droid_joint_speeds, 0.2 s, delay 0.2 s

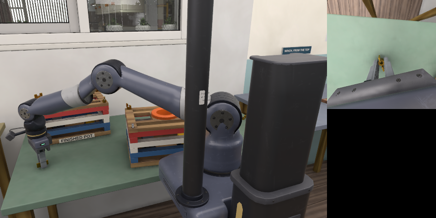R joints -58 79 30 0 71 127, 410 563 15, 1 0 -100, 93 36 0, 17. Torso joints 499. Base. Camera -546 417 549, 88 -33 -34, -35 -94 0

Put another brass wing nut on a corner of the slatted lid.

[0.00, -0.14, 0.05, 0.00, 0.10, 0.00, 0.88, 0.000, 0.000, 0.000, 0.00]
